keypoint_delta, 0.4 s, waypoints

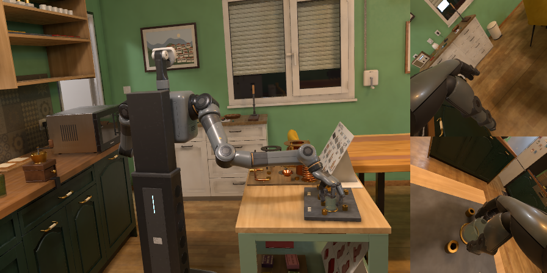R 479 621 1523, -3 100 -3, 71 0 -70, 54, tips 17 11 124, 27 82 125, 6 82 125, -13 40 67. L -374 408 2488, 0 100 0, -44 1 -90, 96, tips 17 13 122, 29 -106 123, 6 -107 125, -18 -107 121. Base. Camera 1464, -2 20 98, 100 8 0

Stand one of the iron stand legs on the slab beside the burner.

R501474502494499504501500498t500500500i500500500m500499500r500500500 L500500500
